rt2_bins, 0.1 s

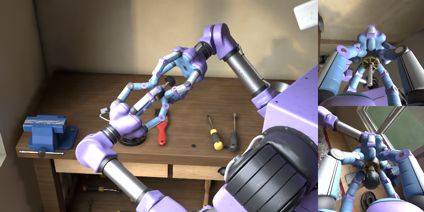R 582 -62 313, 8 93 -36, 97 -15 -17, 57, tips 0 -38 178, 38 0 179, 0 39 178, -39 0 179. L 585 -46 306, -9 -93 35, 83 12 54, 37, tips 0 28 177, 29 1 177, 1 -28 177, -27 0 177. Camera -190 772 1066, 56 -59 -58, -73 -69 0

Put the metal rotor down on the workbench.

0 128 128 128 128 128 128 180 128 129 128 127 128 128 128 127 128 129 127 128 128 128 128 128 128 128 226 128 128 128 128 128 128 128 128 128 128 128 128
